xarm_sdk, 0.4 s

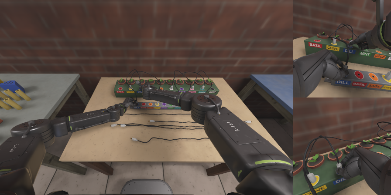R 710 46 898, 46 60 -65, 80 -60 1, 1, tips 14 30 103, 13 49 105, 6 38 53, -9 36 47, -18 35 42. L 595 78 853, 32 -74 -60, -94 -34 -7, 1, tips 16 -30 104, 14 -50 105, 6 -38 53, -8 -36 47, -18 -35 43. Base. Camera 132 1 1408, 68 0 -73, 1 -100 0
right.set_servo_cartesian([710.3, 46.4, 898.5, 178.9, -49.3, 53.6])
right.set_gripper_position(11)
right.move_thumb(14.4, 29.9, 103.3)
right.move_index(13.1, 49.4, 105.5)
right.move_middle(5.6, 37.7, 52.7)
right.move_ring(-9.0, 36.3, 46.7)
right.move_little(-18.4, 34.9, 42.4)
left.set_servo_cartesian([594.5, 78.1, 853.2, -173.1, -53.0, -75.4])
left.set_gripper_position(8)
left.move_thumb(15.7, -30.5, 103.8)
left.move_index(13.5, -49.8, 105.4)
left.move_middle(5.7, -37.9, 52.5)
left.move_ring(-8.5, -36.4, 47.0)
left.move_little(-18.4, -35.4, 42.6)
base.move(0.0, 0.0, 0.0)

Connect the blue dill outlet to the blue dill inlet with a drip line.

right.set_servo_cartesian([710.5, 46.9, 900.2, 179.2, -49.2, 53.5])
right.set_gripper_position(0)
right.move_thumb(14.3, 48.9, 95.3)
right.move_index(17.7, 26.4, 94.9)
right.move_middle(5.6, 37.8, 52.7)
right.move_ring(-9.1, 36.5, 46.4)
right.move_little(-17.8, 34.1, 43.1)
left.set_servo_cartesian([595.1, 77.4, 857.4, -173.5, -52.7, -75.0])
left.set_gripper_position(0)
left.move_thumb(14.8, -59.9, 88.3)
left.move_index(19.1, -19.0, 88.5)
left.move_middle(5.7, -38.0, 52.5)
left.move_ring(-8.6, -36.6, 46.9)
left.move_little(-18.1, -35.5, 42.7)
base.move(-0.1, -0.1, 0.0)
